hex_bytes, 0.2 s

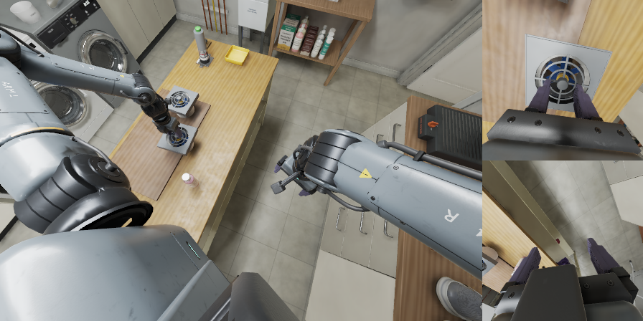R 158 505 115, 0 100 0, 70 0 -72, 94. L -330 708 398, 0 100 0, 96 0 -30, 45. Base. Camera 854, 0 94 34, 100 0 0

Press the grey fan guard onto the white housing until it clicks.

8008008008008008000007FF7FE65C80080080018D800800800
